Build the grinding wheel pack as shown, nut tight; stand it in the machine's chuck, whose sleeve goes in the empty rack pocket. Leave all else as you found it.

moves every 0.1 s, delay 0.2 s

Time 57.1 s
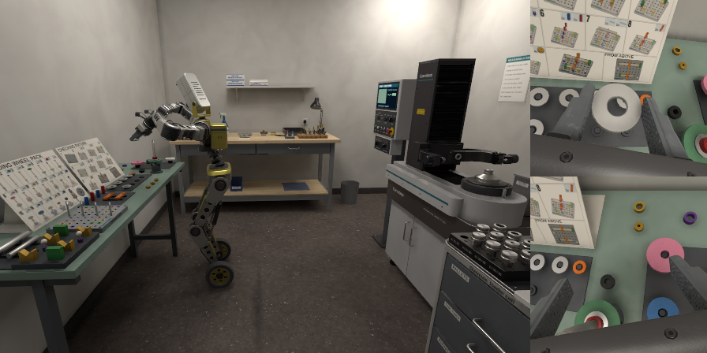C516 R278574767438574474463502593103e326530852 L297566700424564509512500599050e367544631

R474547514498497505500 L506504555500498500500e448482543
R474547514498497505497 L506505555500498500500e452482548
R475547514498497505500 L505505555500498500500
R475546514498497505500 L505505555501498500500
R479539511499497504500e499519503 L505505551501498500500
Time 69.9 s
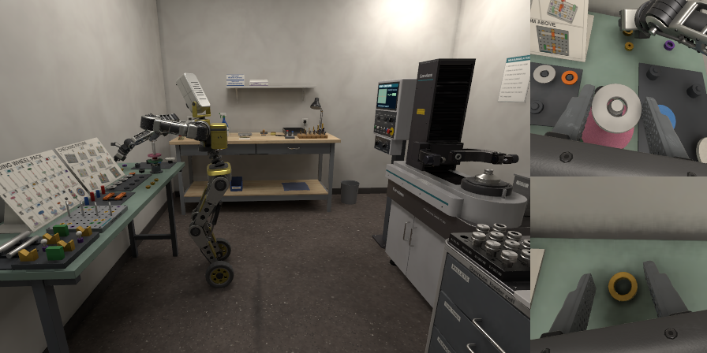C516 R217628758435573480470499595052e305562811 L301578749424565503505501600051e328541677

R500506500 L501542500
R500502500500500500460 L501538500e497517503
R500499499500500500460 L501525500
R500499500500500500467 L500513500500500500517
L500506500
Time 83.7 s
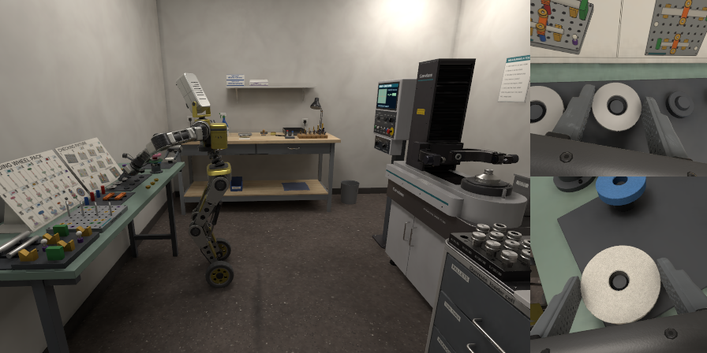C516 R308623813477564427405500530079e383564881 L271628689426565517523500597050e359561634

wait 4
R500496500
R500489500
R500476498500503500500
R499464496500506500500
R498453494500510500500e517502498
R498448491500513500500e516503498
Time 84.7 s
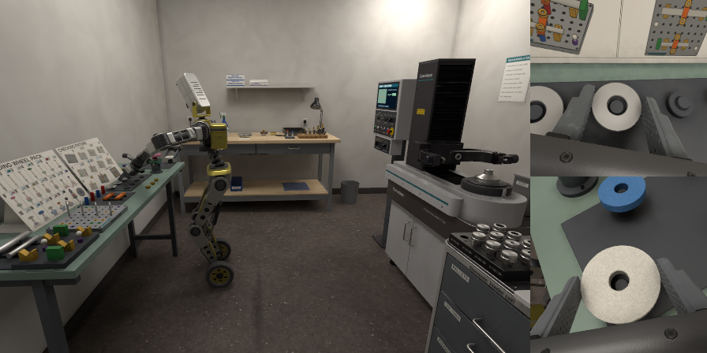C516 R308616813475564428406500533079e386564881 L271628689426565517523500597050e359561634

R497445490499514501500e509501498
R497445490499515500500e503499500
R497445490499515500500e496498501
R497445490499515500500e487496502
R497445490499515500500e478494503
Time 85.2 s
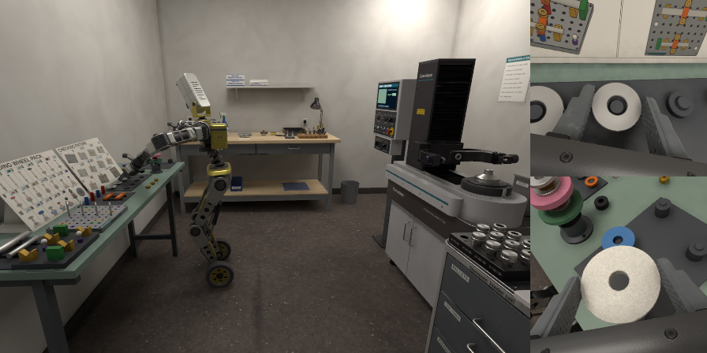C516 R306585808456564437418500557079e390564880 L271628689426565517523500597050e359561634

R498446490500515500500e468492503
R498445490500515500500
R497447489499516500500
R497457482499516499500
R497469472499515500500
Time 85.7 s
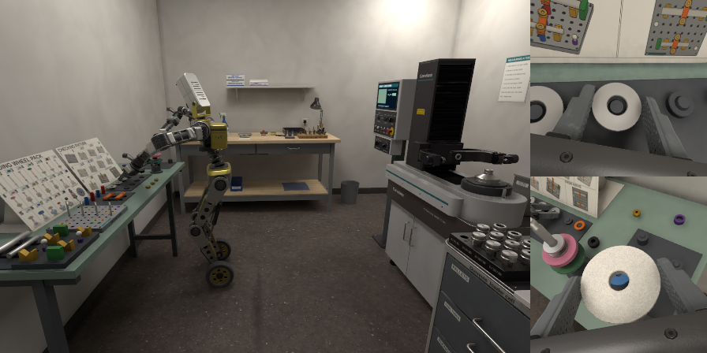C516 R305559803442564451435499576079e372557881 L271628689426565517523500597050e359561634

R497483460499515500500
R498494451499515500500
R498499446500515500500e434451449
R498500445500515500500e443449437
R499500446499516500500e454452429
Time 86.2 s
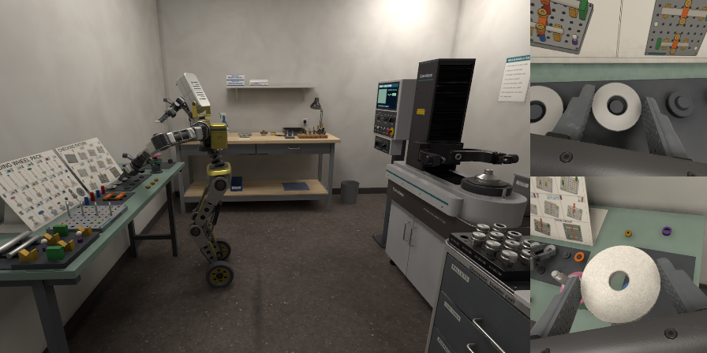C516 R304548784430564468459500591079e337536865 L271628689426565517523500597050e359561634

R499500447499516500500
R500503449500515500500e480461426
R500510455500514500500e492467433
R500523469499514500500e500476446
R500537483499515500500e500486457
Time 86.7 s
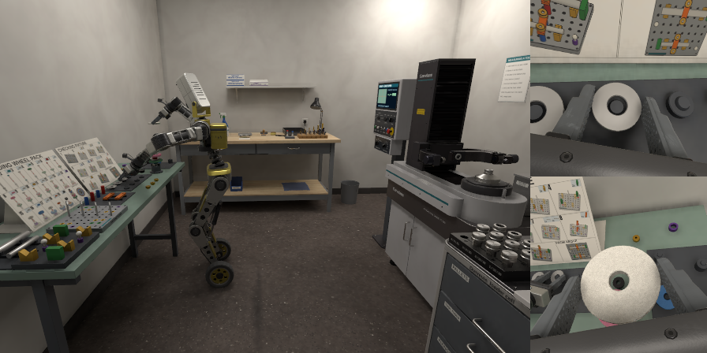C516 R302549756424564490487500599079e321514827 L271628689426565517523500597050e359561634

R500545493500514500500e495499463
R501545498500511500500e494503469
R501534500500507499500e498500479
R501520501500504500500e502497488
R501508500e502498495
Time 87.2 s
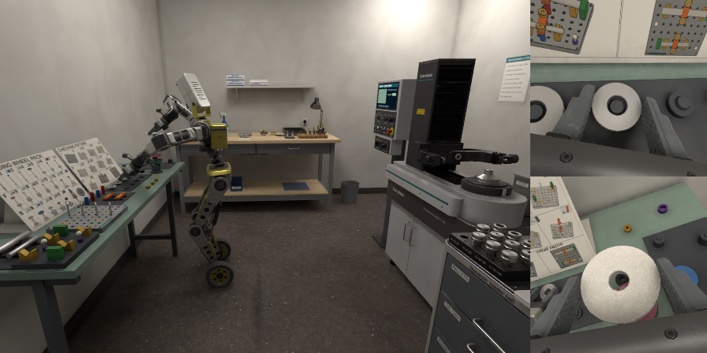C516 R302570750424564509512500599079e320511808 L271628689426565517523500597050e359561634

R500502500e501499499
hold
hold
R500502500
R499506500500500499500
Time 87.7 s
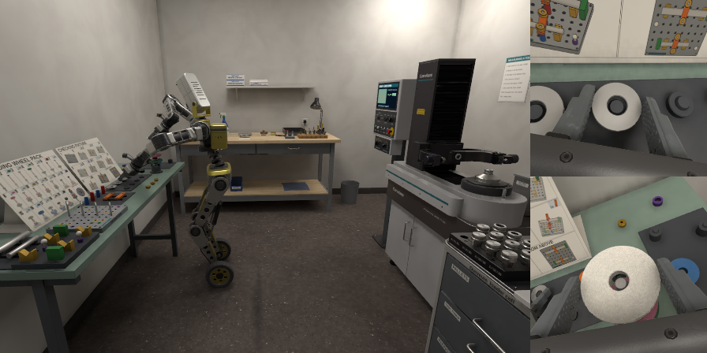C516 R302572750424564510513500599079e320511807 L271628689426565517523500597050e359561634

R499513500
R499520500
R500529500
R500534500
R500534500
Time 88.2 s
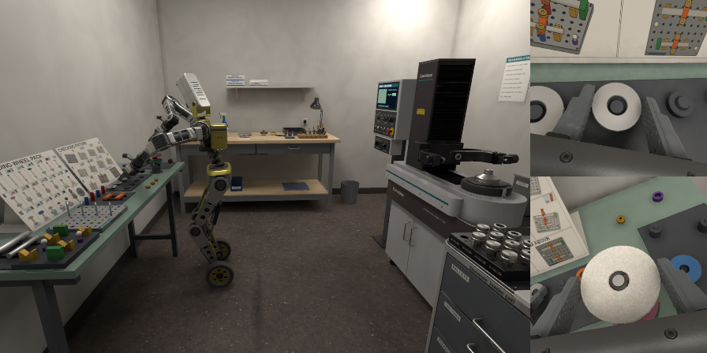C516 R302579750424564510513500599079e318515804 L271628689426565517523500597050e359561634

R500529500
R500519500
R501509500499500500517
hold
R500501500500500500500
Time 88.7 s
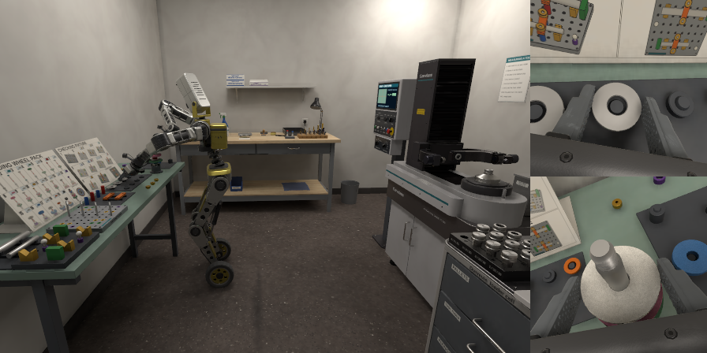C516 R302593750424564509513501599096e314522799 L271628689426565517523500597050e359561634

hold
R500500500
hold
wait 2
R506496500e504494497 L500496500
R513491499 L501490501
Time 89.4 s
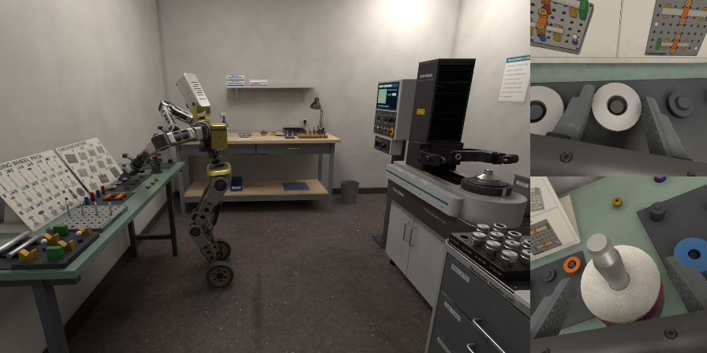C516 R302594750424564509513501599096e314522799 L271628689426565517523500597050e359561634

R514481500500499499500 L504479506500499500500
R508471503501497499500 L506469513500498500500
R494462508501495498500 L510462522500497500500
R482457511500494497494 L514460530500496500500e492482506
R476454513500494497500 L516460534500496500500e486481510
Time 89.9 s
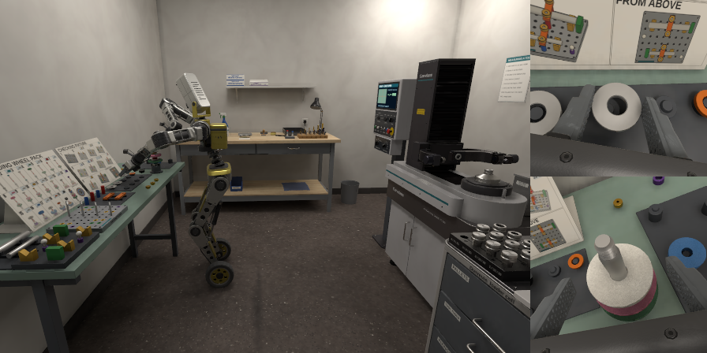C516 R305581751425566507509500600096e318515806 L274615694425565515520500598050e359556633

R474454513501493498486 L516461535500496500500e483479513
R473462513501493498500 L517460534500495500500
R471476514500493497491 L517460534500495500500
R467498517500493497500 L516460535500496500500
R464518518501493498490 L516460535500496500500e479472527
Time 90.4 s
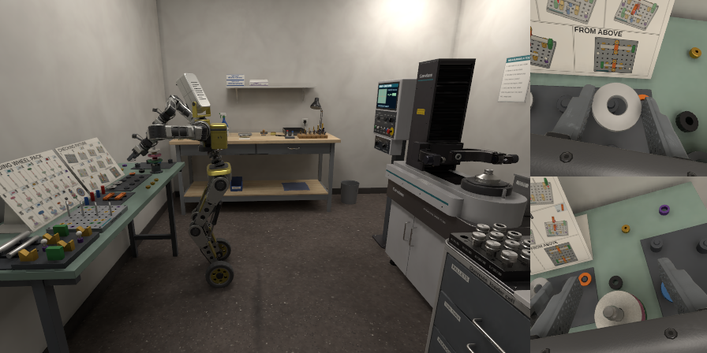C516 R293562757428569499498499600071e323514830 L283596710424564510513500599050e350545641

R462531519501493498500 L516460534500495500500e480468531
R462534520500493498491 L516461534500495500500e482468534
R462536520500493498500 L517462535500496499500
R462536520501493498500 L517466536500496499500
R462536520501493497500e501522515 L518480538500496500500
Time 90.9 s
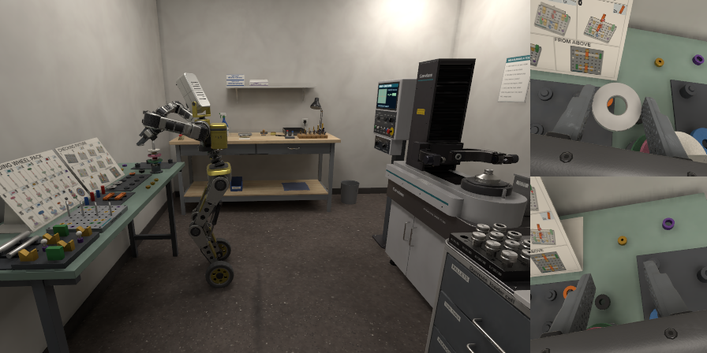C516 R274573767432573490485499599052e321528845 L292575728424564503504500600050e341530657

R462535520500493497500 L519494539500496500500
R462535520500493498500 L517506533500496500500
R462535519500493498500 L512511525
R463536519501493498500 L506510513
R463535519501493497500 L502506504
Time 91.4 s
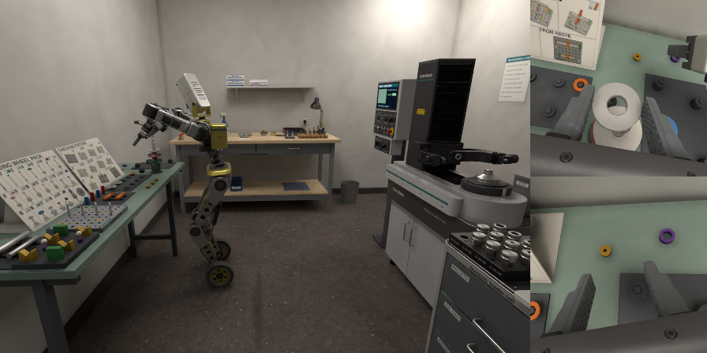C516 R251594779438577482471499596052e321540851 L302570748424565497497500600050e334523679

R462535519500493497500e492514493
R462535519500493498500 L500501500
R463534519500493498500
R465532517500494498500
R472525513500495498500
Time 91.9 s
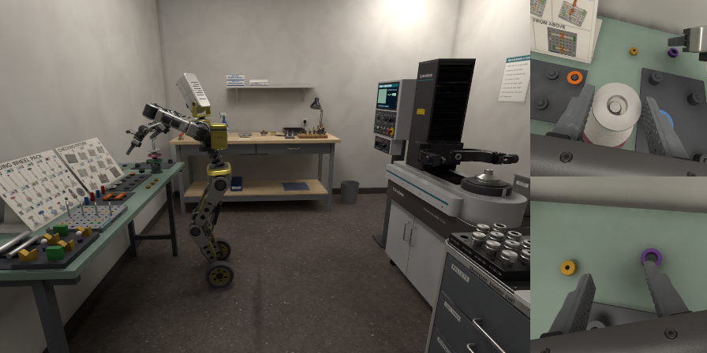C516 R232613790445580475459500591052e316550847 L302571749424565498497500600050e333524680

R482517508
R491508503500498500500
hold
R500500499500500500500
hold
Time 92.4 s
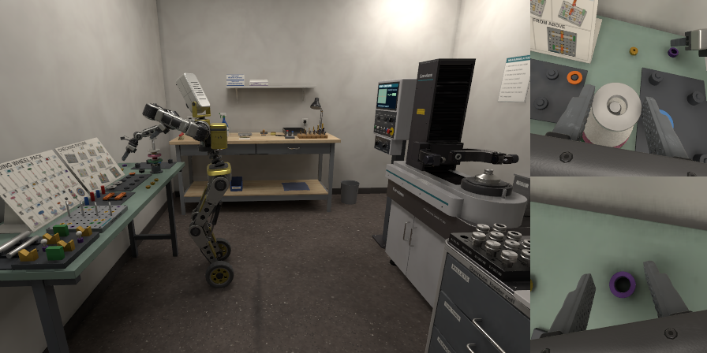C516 R223621795448581472454500589052e313557842 L302571749424565498497500600050e333524680

R500501499
R501506499 L500503500
R501512499 L499506500
R501520499 L499513500
R501524499 L499520500e496506504
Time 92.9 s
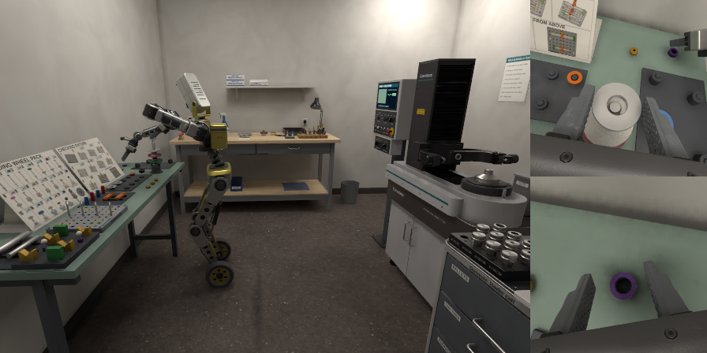C516 R223623794448581473454500589052e313558841 L302572749424565498497500600050e333524681

R501521500 L500529500
R500513500 L501533500
R500506500 L501530500
R500502499500500500460 L500523500
R500500500501500500460 L500513500
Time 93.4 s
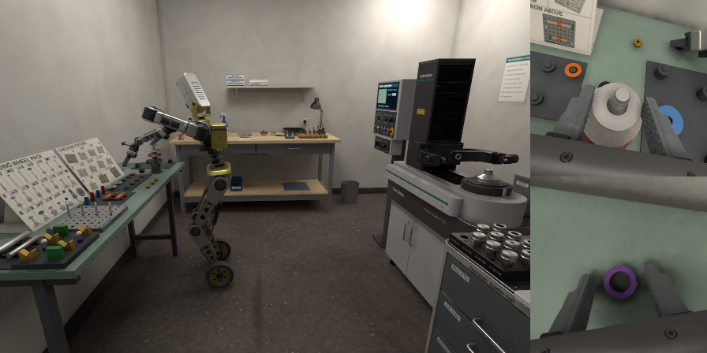C516 R223632794448581473454500589052e312562840 L302587749424565498497500600050e329531683

R500500500501500500460 L500505500500499500518
R500499500500500500490 L500501500
R500499500500500500490 L500500500500500500500
R500500500500500500490
hold
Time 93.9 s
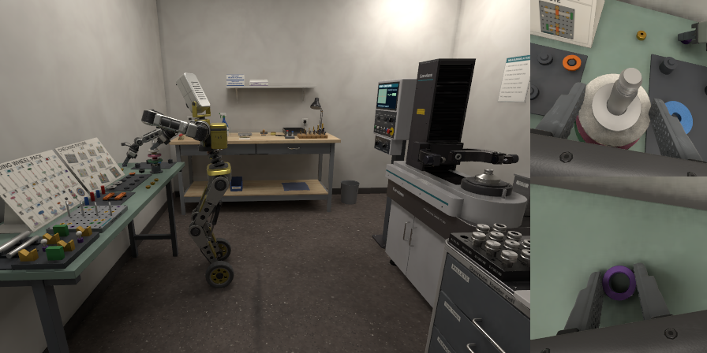C516 R223632794448581473454500589032e312562839 L302590749424565497496500600068e328533684

hold
hold
hold
R500495500 L507496500
R501489500 L514493498
R507480497500502500500 L518491490
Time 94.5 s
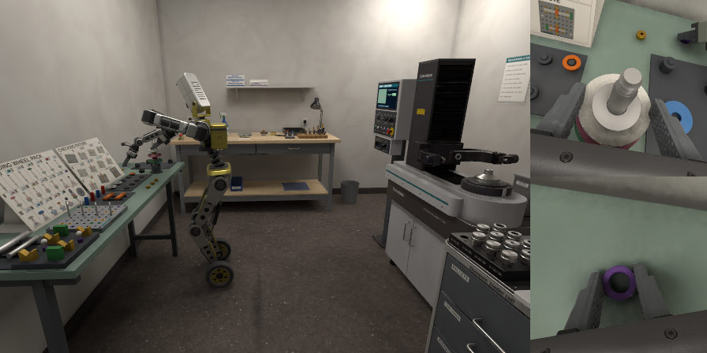C516 R223631794448581473454500589032e312562839 L304589749424565497497500600068e328532684

R514472492500503500500 L516490479e508491480
R524467485500505500500 L509493463500501500500e515492461
R533466481500507500500 L501498451e522498444
R537466479500507500500 L495502446500501500500e529506437
R538466479500507499500 L491504447500501500503e536510437
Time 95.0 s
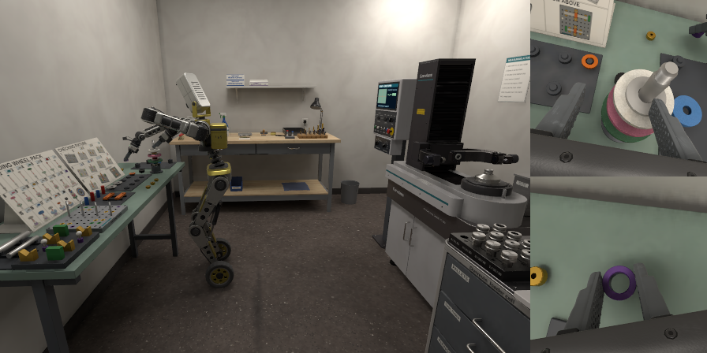C516 R233617789446581477460500592032e315550845 L309586735424565498498500600068e334529668

R538466479500508499500 L486509451500502500500e539516443
R539467478500508499500 L481516454500502500495e538522453
R538467478500508499500 L476522456e535524461
R538467478500507499500 L473524458500501500500e532524470
R539466478500507500500 L472525459499501500505e529520475
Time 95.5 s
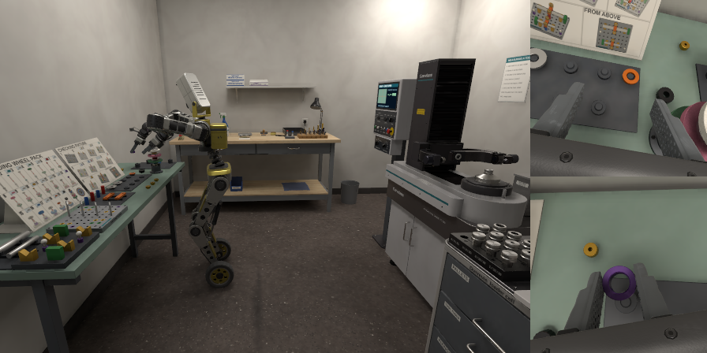C516 R253599777443581485474500597032e319539847 L300593709424565500500500600071e354539640

R539466478500508500500 L472525458500501500500e526518482
R539466478501508499500 L473525458500501500500e524515484
R538467477501508499500 L473525458500501501500e518513489
R539467477500507499500 L472525459500501501500
R540469477500507499500 L472524460500502500500
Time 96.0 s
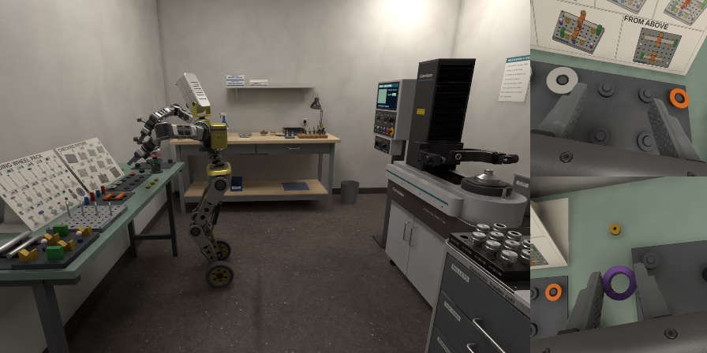C516 R276579764441581494489500599032e319526839 L283607684424564502503500600066e367548630

R542477476500508499500 L475522464e505515497
R544486475500508499500e504475464 L479518469e502513498
R541495477501507499500 L487511481e499506500
R535500480501505500500 L493503492
R523505487500503500500
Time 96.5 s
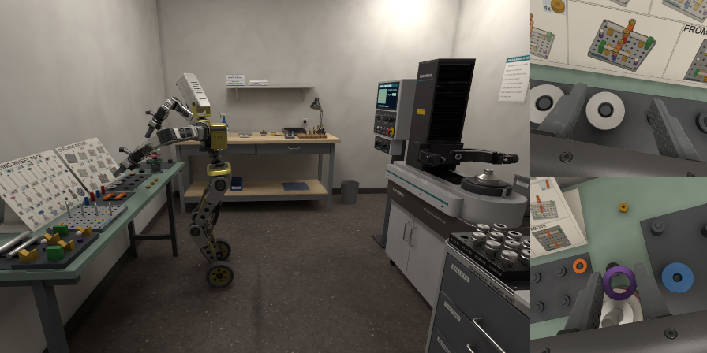C516 R297570752441581502503499600032e321513823 L273617669424565503505500600066e369553629

R511505494 L500501500
R504503498499501499500
hold
hold
hold
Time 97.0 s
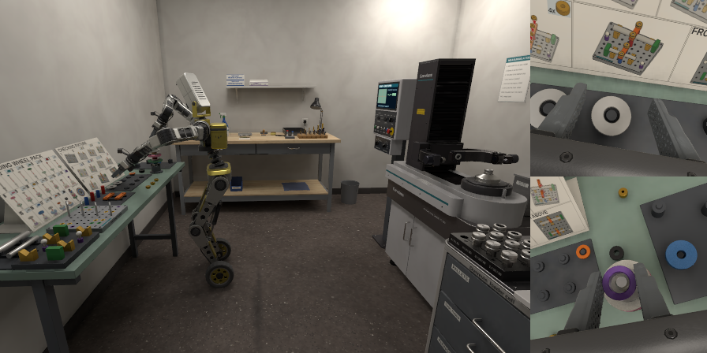C516 R302572749442581503505500600032e321511817 L273617669424565503504500600066e369553629

R499503500 L499505500500501500500
R498507500 L499512500
R498513500 L499521500
R499519500 L499524500
R500527501 L500520500
R500531501 L500513500
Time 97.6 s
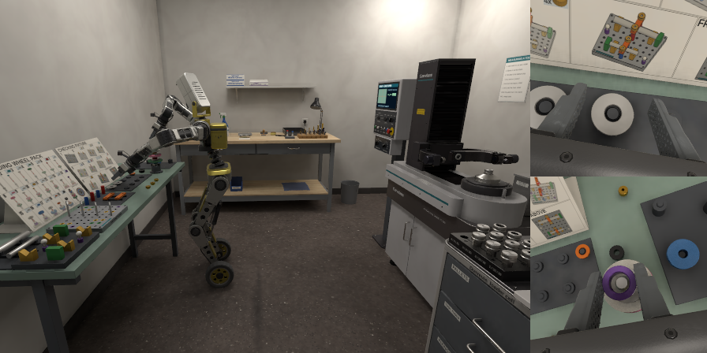C516 R301576749442581503505500600032e319513816 L272623669424565504505500600066e367558629

R500527500
R500520500 L500502500
R500510500
R500504500
hold
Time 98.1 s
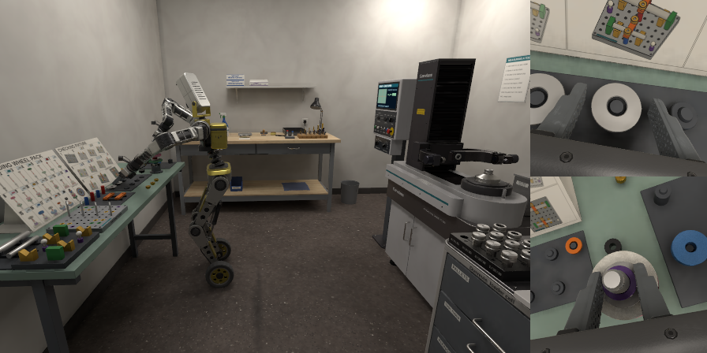C516 R301589749442581503505500600032e315518813 L272628669424565504505500600066e367560630

L500500500500500500460
L500500500500500500460
L500500500500500500460
R500500500 L500500500500500500490
R500500500500500500518 L500500500500500500490
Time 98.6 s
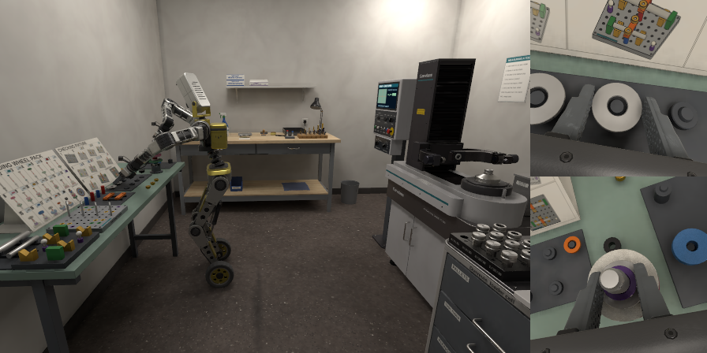C516 R301589749442581503505500600032e315518813 L272628669424565504505500600051e367560630

L500500500500500500490
hold
hold
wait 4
R507497500 L500495500
R514491500500499500500e506491498 L500489501
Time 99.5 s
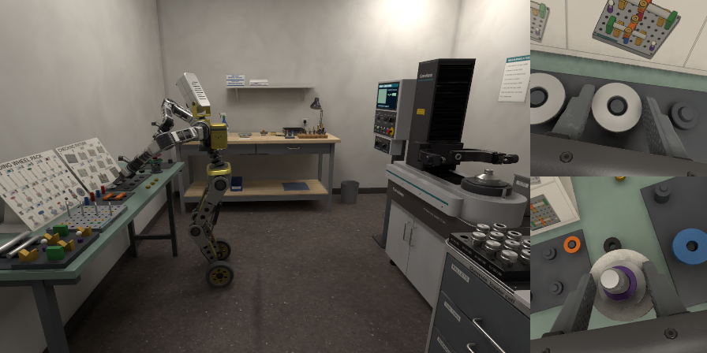C516 R301589749442581503505500600050e315518813 L272628669424565504505500600051e367560630

R516480502500495501500e510486508 L503480507
R513469506499490501505e513486524 L506472516
R503460512498483502500e516491546 L510467527
R493455516497478503507 L513466537
R486458521497475503500 L514466542
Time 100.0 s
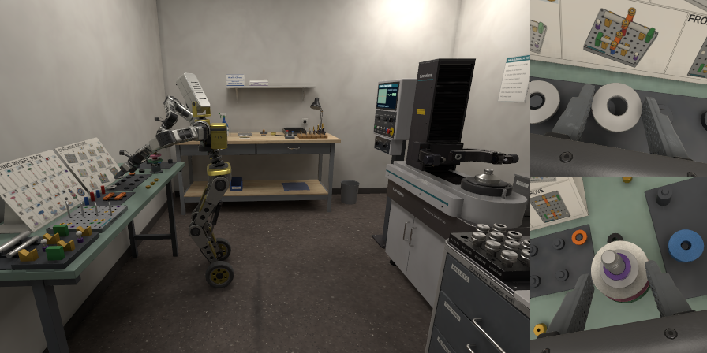C516 R307574753440580490486502599063e321513822 L276615677424565504505500600051e367555629

R483467526497474503510 L514467542e485485508
R479481534497474503500 L514467542e482483510
R477495539497475503510 L515467542e479482514
R479511535497475504500 L515467542e477480517
R484524527497474504500 L515466542e475477522
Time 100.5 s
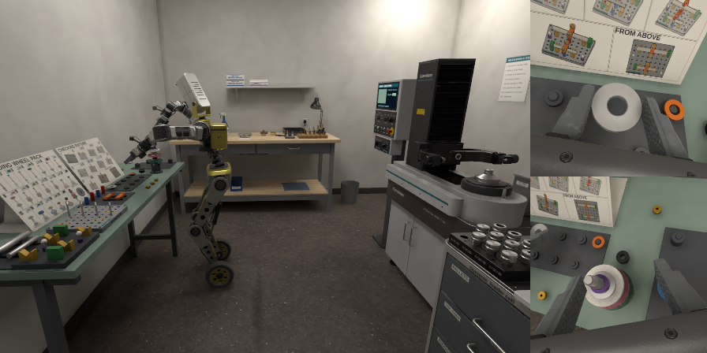C516 R297563769448575458443506582083e334530860 L284597700424564504505500600051e359547634

R490538518498474504500 L514466542
R495548512497475504500 L514467542
R498553508497475504500 L515467542
R498554508497474504504 L515467542e479473534
R498554508497474504500 L515471543e481472538
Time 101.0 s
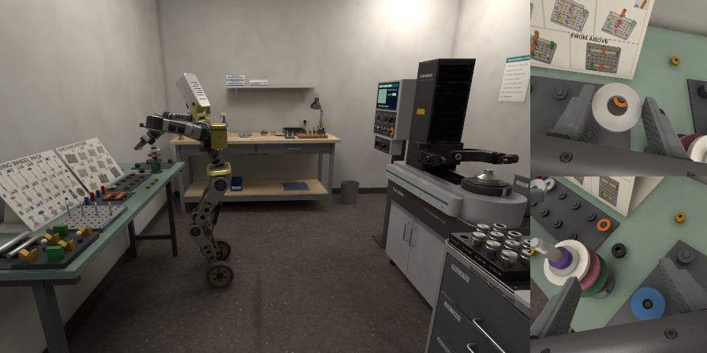C516 R293586777469569434411505546083e347550874 L292579722424565504505500600051e346535648

R498553509497475504497 L516476545e481475542
R499548508498477504500 L516486546e481481546
R499539507498481503500 L516495545e482487547
R500525504499487502500 L512502534e487493537
R500511502 L508505521
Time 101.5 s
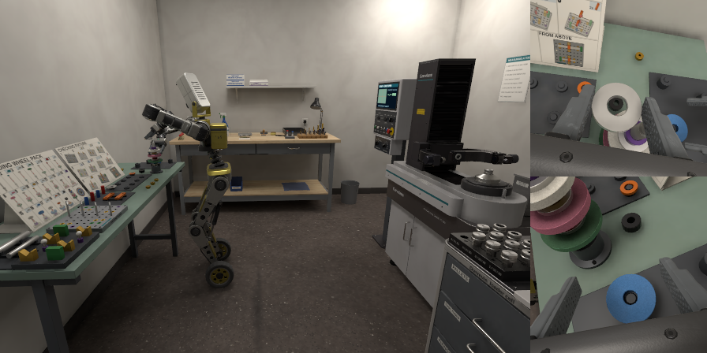C516 R292609781493565424401501510084e345558873 L300570744424565504505501600051e337523671

R500503500500498501500 L504504509
L501502503
hold
hold
hold
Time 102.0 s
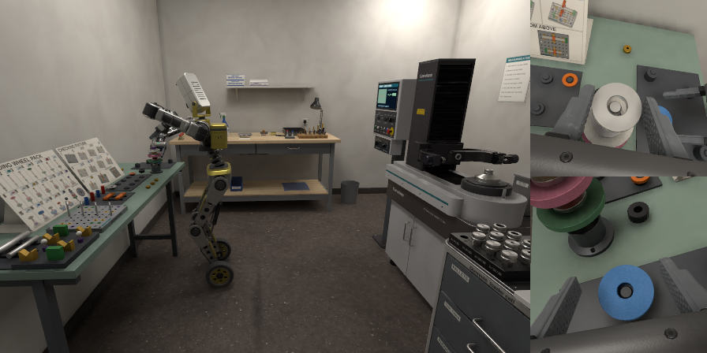C516 R292612781497564423400500505084e344558872 L302572750424565504505500600051e334523677

R500505500 L499503499
R500512500 L499507499
R500521500 L499514500
R500524500 L500519500
R500520500 L500524500
R500513500 L500525500
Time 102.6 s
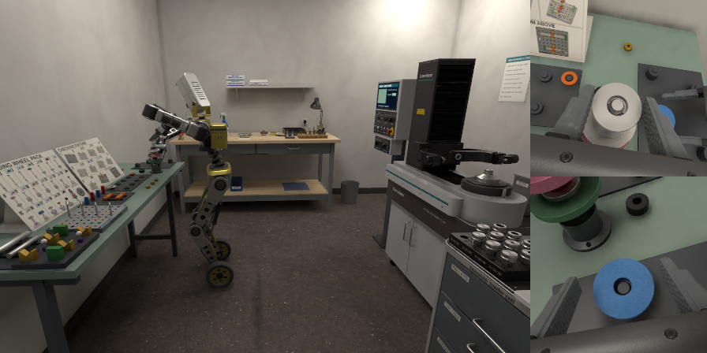C516 R292621781497564423400500504084e342561871 L302579749424565504505500600051e333525678

R500506500 L500520500
R500502500 L501512500
L501505500
hold
hold
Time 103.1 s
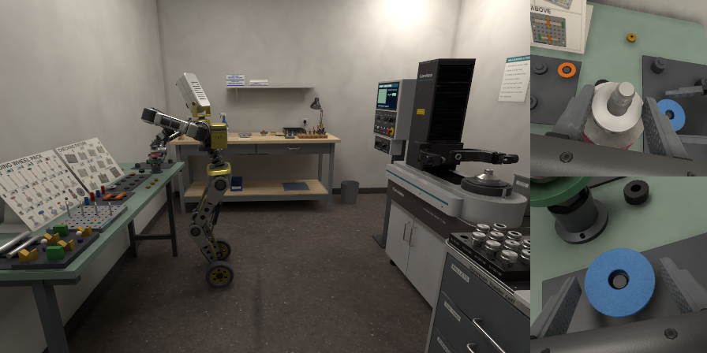C516 R292624781497564423400500505084e341562871 L302586749424564504505500600051e330530679

R500500500501500500460 L500500500500500500517
R500500500500500500460
R500500500500500500460
R500500500500500500490
R500500500500500500490
R500500500500500500490
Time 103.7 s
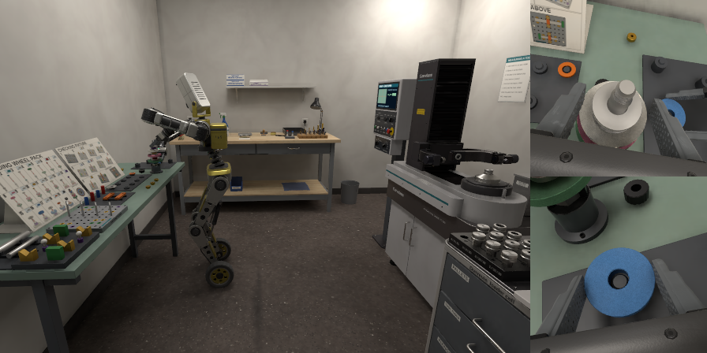C516 R292624781497565424400500505069e341562871 L302586749424564504505500600068e330530679

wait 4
R500495500 L507497499
R500489499 L514492497
R500475498500504500500 L521483491e509485494
R499463498500509500500 L523475483500499500500
R499453497500516500500 L520468473500498500500
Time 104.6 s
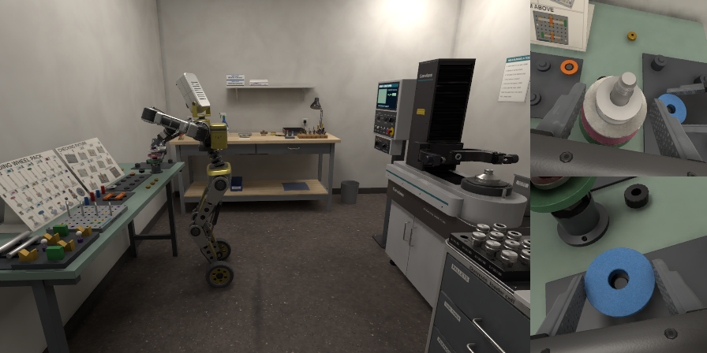C516 R292619781495565424400500507069e343560872 L307582748424564504505500600068e332527678

R498447495500521500500 L514467464500498500500
R498444494499523500500 L506474459500498500500
R498444495499524500500e510487503 L499487458500498500500
R498445496500525500500e502485500 L489504457500497500500
R498445496500525499500e493483495 L482518456499497500500
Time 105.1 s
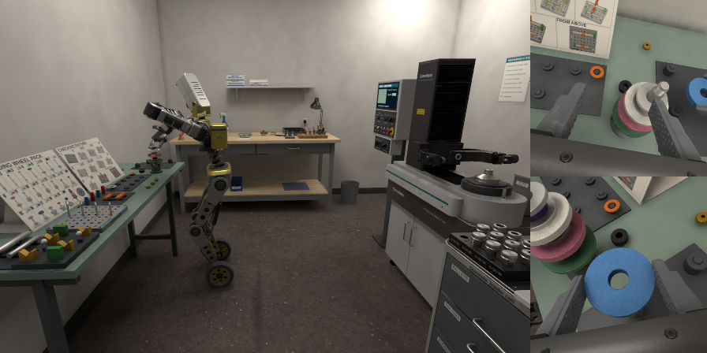C516 R291591779468565431409499542069e351554876 L313569729423564502502500600068e344523658

R498445495499525499500e487479492 L478526456499498499500
R498445496499525500500e483473488 L478527456500498500503
R499445497499525500500 L479528455500497500500
R501449495500525499500 L479528455500497500500
R504466488500524499500 L478527456e532524478
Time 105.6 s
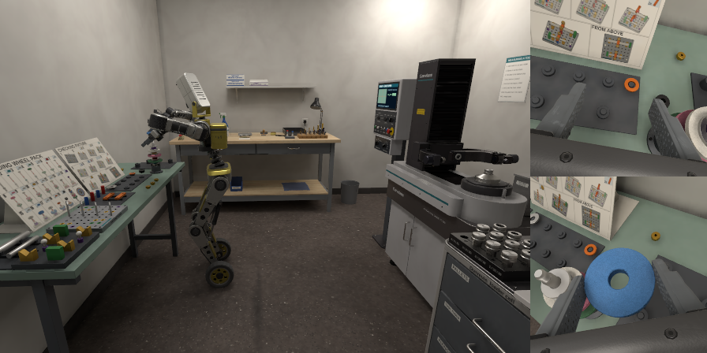C516 R290558777438564455441500581069e344541871 L301583703424565497497500600068e358539637

R508486480500524500500 L478527456500498501503e531521481
R512509472500525500500 L479527456500498501496e527518487
R515525465499525500500 L479528456500498500500
R516531462499525500500e469464417 L478527456500498500500
R517532463500524499500e476472411 L478527456500497500500
